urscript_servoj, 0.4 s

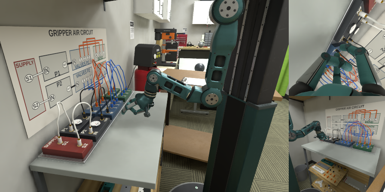R joints 31 -5 118 2 -101 -1, 429 -199 954, 70 -38 -60, 52 -31 80, 27, tips 0 30 107, 15 9 153, -15 9 152. Torso joints 786. Base. Camera 588 579 1350, -29 -89 -36, -95 31 0
servoj([0.5409, -0.0850, 2.0654, 0.0322, -1.7562, -0.0159])
rq_move(209)
set_thumb([0.000, 0.030, 0.107])
set_index([0.015, 0.009, 0.153])
set_middle([-0.015, 0.009, 0.152])
set_torso([0.786])
set_base([0.000, 0.000, 0.0000])

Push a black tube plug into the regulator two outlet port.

halt
